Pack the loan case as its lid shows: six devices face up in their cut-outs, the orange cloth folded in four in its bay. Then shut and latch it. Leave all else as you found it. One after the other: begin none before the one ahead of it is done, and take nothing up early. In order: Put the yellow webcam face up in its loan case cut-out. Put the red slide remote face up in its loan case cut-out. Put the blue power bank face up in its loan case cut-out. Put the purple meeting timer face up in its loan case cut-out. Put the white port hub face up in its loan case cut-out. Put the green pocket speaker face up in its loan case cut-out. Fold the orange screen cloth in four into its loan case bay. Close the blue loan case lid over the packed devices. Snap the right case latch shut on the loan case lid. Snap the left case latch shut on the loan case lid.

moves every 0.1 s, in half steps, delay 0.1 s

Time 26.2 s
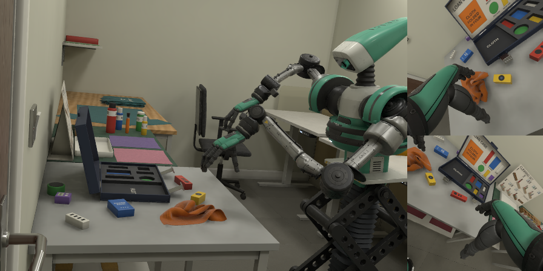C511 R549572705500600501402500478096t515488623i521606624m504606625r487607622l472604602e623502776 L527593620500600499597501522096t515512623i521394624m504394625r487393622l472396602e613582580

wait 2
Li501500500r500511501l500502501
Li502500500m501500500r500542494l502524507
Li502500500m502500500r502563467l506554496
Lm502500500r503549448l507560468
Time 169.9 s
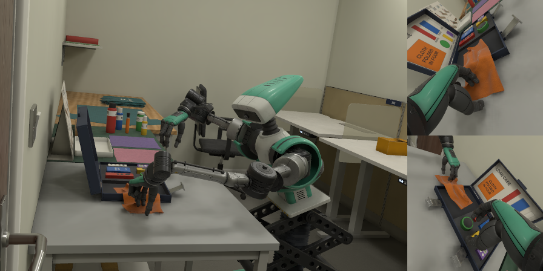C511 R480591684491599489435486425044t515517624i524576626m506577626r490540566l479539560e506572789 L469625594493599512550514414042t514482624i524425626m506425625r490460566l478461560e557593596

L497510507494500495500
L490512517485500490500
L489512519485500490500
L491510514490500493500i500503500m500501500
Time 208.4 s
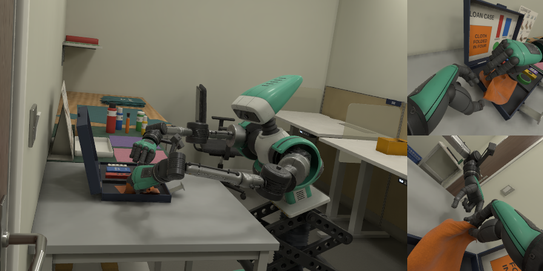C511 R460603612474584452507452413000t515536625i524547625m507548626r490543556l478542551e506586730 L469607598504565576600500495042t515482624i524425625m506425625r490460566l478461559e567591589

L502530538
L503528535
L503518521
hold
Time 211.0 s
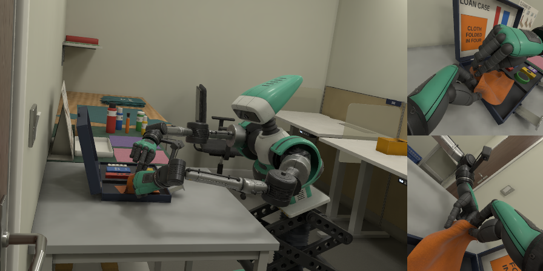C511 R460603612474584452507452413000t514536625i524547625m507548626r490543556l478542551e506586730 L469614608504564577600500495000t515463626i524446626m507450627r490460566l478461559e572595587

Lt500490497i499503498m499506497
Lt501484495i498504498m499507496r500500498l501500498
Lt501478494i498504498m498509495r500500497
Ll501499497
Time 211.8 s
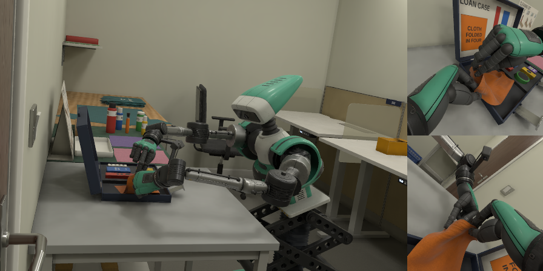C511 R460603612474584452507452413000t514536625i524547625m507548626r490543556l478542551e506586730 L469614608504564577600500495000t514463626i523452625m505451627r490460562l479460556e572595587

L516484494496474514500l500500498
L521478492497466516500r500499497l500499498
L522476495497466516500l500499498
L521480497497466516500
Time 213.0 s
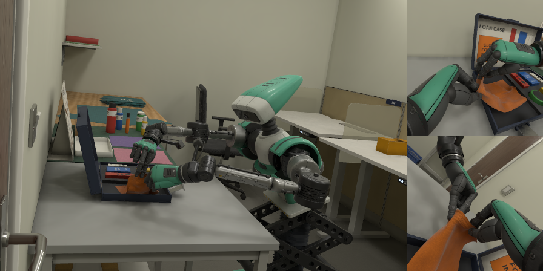C511 R460603612474584452507452413000t515536625i524547625m507548626r490543556l478542551e506586730 L473608606465565568593518531000t514463626i524452625m505451626r490458556l478458551e597592582

R493492519507498494500e500482504 L499490535486488507500
R487488532513500491500e500470504 L499482557477480511500
R486484538516500490500 L498478570473478514500
R486490538513498491500 L499482568472478513500
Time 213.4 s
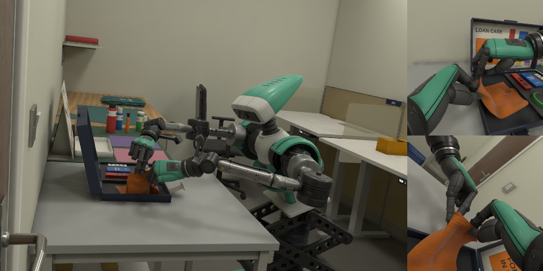C511 R459601617478588457505457410000t515536625i524547625m507548626r490543556l478542551e506583731 L473605614456569557589527537000t514463626i524452625m505451626r490457556l478458551e598591582

R482496538508496493500 L494486564470484508500e475492501
R480502542502492492500 L489492561467490504500e459492503
R480508542496490494500 L487498560462494500500e447494504
R480516542492488494500e484524530 L488506558460496496500e438496508
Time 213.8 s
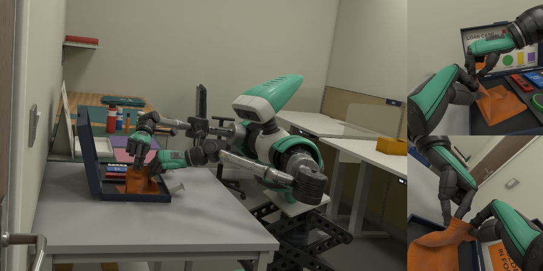C511 R456601625486591460507461408000t515536625i524547625m507548626r490543556l478542551e505581733 L471604626447577536583539538000t515462626i524450625m505451626r490457556l478458551e594589582

R478520541489488495500e485526531 L487512556461498495500
R477522544489490495500 L486514558462498495500
R477530549489494495500 L486522562466496497500
R474538554486496496500 L483530567470494497500
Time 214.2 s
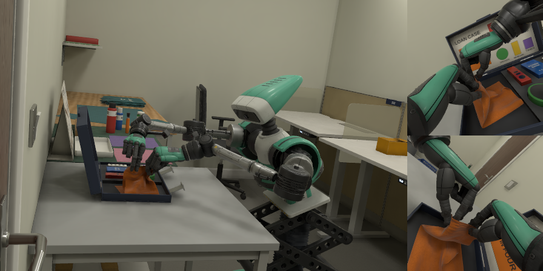C511 R453605633493588453512454412000t515536625i524547625m507548626r490543556l478542551e502587740 L467606636449585512584546529000t516461625i524449626m505451626r490457556l478458551e581588584

R472546555485498495500 L481540568472494498500
R470548554485500495500 L480542566472494498500
R474544545488500497500 L485540555477494498500
R480540533492500498500 L490536544481494498500e443504535
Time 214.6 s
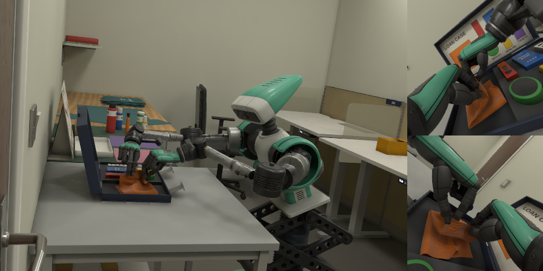C511 R448614645496584445511446417000t515536625i524547624m507548626r490543556l478542551e500597750 L462614648450586492583550525000t516461625i524448626m505451626r490457556l478458551e564590591

R489538515494500499500 L496536527483494499500e461504526
R493536501 L503532512487496500500e479506517
R495524496 L506522505491498500500
hold
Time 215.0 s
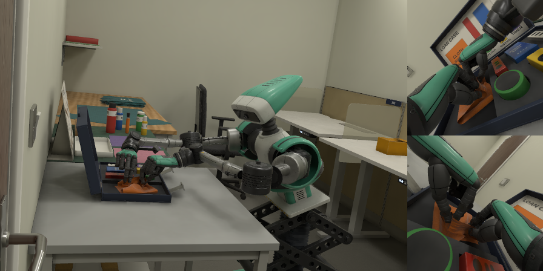C511 R446621648498582443511443418000t515536625i524547625m507548626r490543556l478542551e500603753 L461621651450585481581553523000t516461625i524448626m505451626r490457556l478458551e556591596

hold
hold
R497500496511502501500t501514495i498496498m499495497r500500501 L502500505504502486500t500485495i498506498m501506496r499500501
R498498495521504501500t501506498i500504501m499504499r500498503l501498502 L502498505509502476500t499495498i499499499m501498498r499500503l501501503
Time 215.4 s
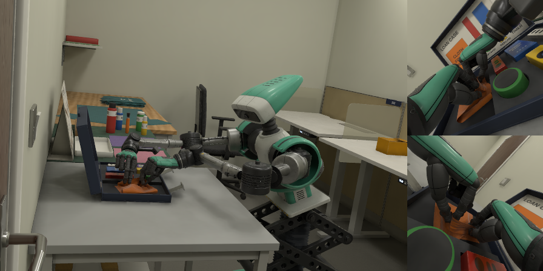C511 R446622648498582443511444418000t515536625i524547625m507548626r490543556l478542551e500603753 L461622651451585480581553523000t516460625i524448626m505451626r490457556l478458551e555592597

R498494495528504502500t500497499i502514501m500513500r500498505l500499504 L504496506511504472500t499506499i500491500m501488499r500502508l501503505
R498496499529504500500t500494499i501516502m500515500r500498508l500499505 L506496507509504471500t498511500i500489500m500485500r500502505l500502504
R499494511522504500500t500492500i500515500m500513500l500499504e498462495 L507496514507504477500t498513500i500490498m500486500r500501503
R498492523514504498500i499508499m500506500r500500504l500500502e495474515 L511492523505504485500t499507500i500494499m500494500r500500502l500500502
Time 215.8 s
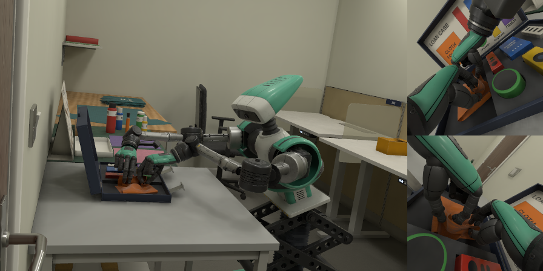C511 R445621648496591460508460409013t515533624i524560626m507561625r490540563l478540556e500596749 L462621653467594487590535525014t516467625i524438626m506438626r490459562l478461556e554589598

R496486531508504497500t500498500m500501500r500500502l501500502e494482526 L514488527503506488500i500499499m500499500
R497478530505504498500t500499500i500501500m500501500e496484527 L513478524504508491500t500502500i500499500m501500500r500500502l501500502
R499458526504506500500t500493500i500507500m500506500 L514456509506512496500t500507500i500494500m500494500r500500502l501500502
R503444526503508499500t500488500i500511500m500512500l500500501 L515440492506516501500t500512500i500488500m500488500e530474479
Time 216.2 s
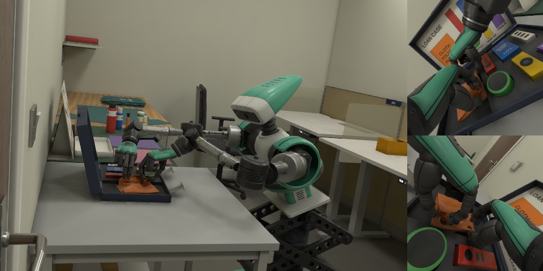C511 R444618654496594465505465406022t515529624i524565625m506565625r490540566l479540558e499591753 L465618658474596491594528522023t515472624i524435625m507434625r490459564l478461558e552588599

R508442530504510497500i500510500 L515438467504526502500t500515500i500484500m500485500
R508448539504514495500 L514446447503534499500t500511500i500489500m500489500
R508456544506516496500 L514454434501538498500
R509454546507516494500 L514454429501538498500
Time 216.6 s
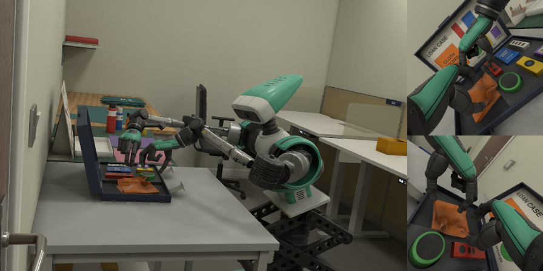C511 R446607661495595468496468405044t515518624i524576625m507577625r490540566l478540559e498585761 L468606650473596499596527503054t515487624i524419626m506419625r490459566l479461559e561584593

R510454549507516494500 L514454429500538500500
R511458547505514494500l501499501 L514456434500536500500
R506474529504508497500 L509472458500524500500
L503488484
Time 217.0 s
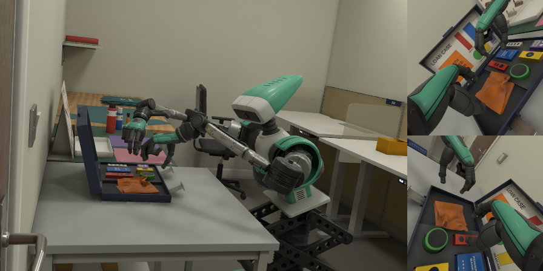C511 R448598671495596472484472405044t515517624i524576625m507577625r490540566l479539560e500579772 L471597637473596506594527479056t515488624i524418626m506418625r490459566l479461559e574584587

R500500500
hold
hold
hold
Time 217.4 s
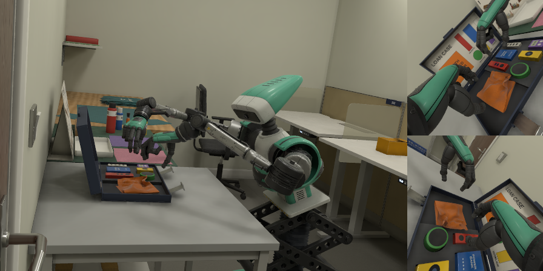C511 R447598672495596473484472405044t515517624i524576625m507577625r490540566l479539560e500579773 L471596636474596507593527477056t515488624i524418626m506418625r490459566l479461559e575585586

R502498501 L501500503
L501500503
hold
hold
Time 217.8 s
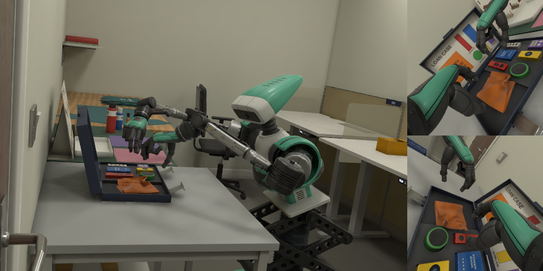C511 R448598672495596473484472405044t515517624i524576625m507577625r490540566l479539560e500578773 L471596636474596506594527477056t515488624i524418626m506418625r490459566l479461559e575584586

L488516503500484496500
R500498500 L475532506501468489500
L468542507501462485500e452490522
L468542507501462483500e448488526
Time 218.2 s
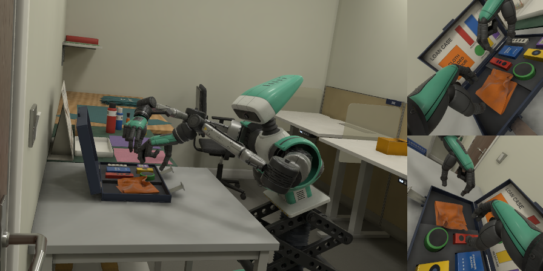C511 R448597672495596473484472405044t515517624i524576625m507577625r490540566l479539560e500578773 L468601637478597504597522491056t515488624i524418626m506418625r490459566l479461559e571584588

L468542507501462485500
L468542507501462485500
L468542507501462485500
L469542505501462485500
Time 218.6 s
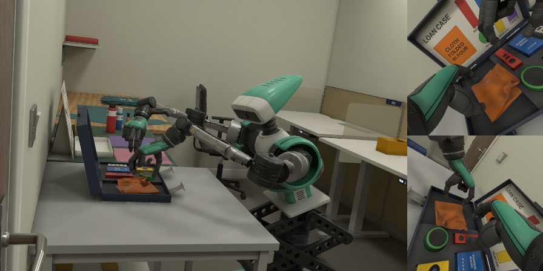C511 R448597672495596473484472405044t515517624i524576625m507577625r490540566l479539560e500578772 L461610638489599500598511518056t515488624i524418626m506418625r490459566l479461559e561583593

L475542506500468487500
L482542505500476491500
L490542502498488495500
L498540499
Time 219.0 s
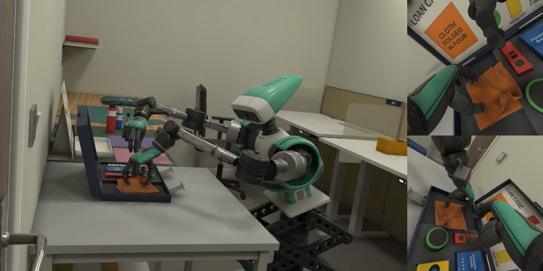C511 R448597672495596473484472405044t515517624i524576625m507577625r490540566l479539560e500578772 L457619639498600500593502538056t515488624i524418625m506418625r490459566l479461559e551584600

L503524488e508504493
L508508479
L509498476
L511498477
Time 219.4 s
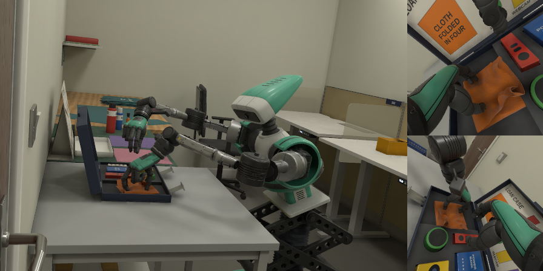C511 R448597672495596473484472405044t515517624i524576625m507577625r490540566l479539560e500578772 L457623636498600499593502538056t515488624i524418626m506418625r490459566l479461559e552585600

L509498476
L508494477
L505474485
L503454493501500503500
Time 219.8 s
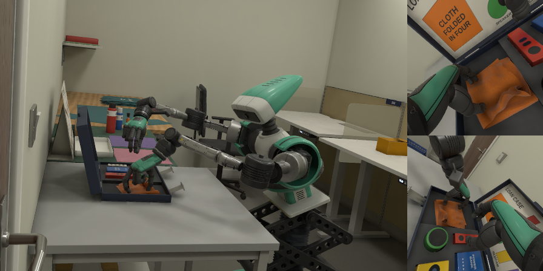C511 R448597672495596473484472405044t515517624i524576625m507577625r490540566l479539560e500578772 L459623631498600499593502538056t515488624i524418626m506418625r490459566l479461559e555586597

L504444497498506508500
L506446496497514516500
L510452494494520522500e538490476
L511454492494522526500
